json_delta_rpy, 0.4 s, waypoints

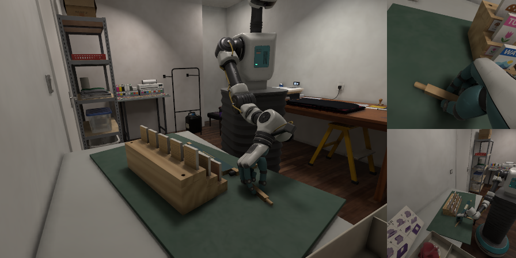R 619 -297 28, 35 5 -94, 14 -99 0, 4, tips 16 33 125, 16 60 126, 6 44 74, -10 40 66, -22 39 60. Base. Camera 1112 -579 387, -94 18 -29, 19 98 -4

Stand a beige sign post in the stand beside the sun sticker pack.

{"arm": {"position": {"x": -2.1, "y": -3.3, "z": 14.9}, "rotation": {"roll": -0.5, "pitch": 1.1, "yaw": 0.0}, "grip": 0.00, "thumb": {"thumb_x": 0.7, "thumb_y": 8.1, "thumb_z": -2.9}, "index": {"index_x": 1.1, "index_y": -7.8, "index_z": -2.9}, "middle": {"middle_x": 0.0, "middle_y": 0.2, "middle_z": -4.1}, "ring": {"ring_x": 0.0, "ring_y": 0.0, "ring_z": -4.1}, "little": {"little_x": 1.5, "little_y": 0.0, "little_z": -4.2}}}
